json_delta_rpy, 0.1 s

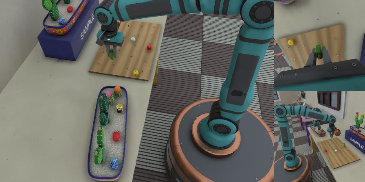R 635 -122 851, 0 1 -100, 100 -2 0, 20. Camera 375 655 1583, 11 -61 -78, -98 -18 0

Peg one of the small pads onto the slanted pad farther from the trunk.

{"arm": {"position": {"x": -2.5, "y": 14.4, "z": 17.5}, "rotation": {"roll": 0.0, "pitch": 0.0, "yaw": 0.3}, "grip": 0.00}}
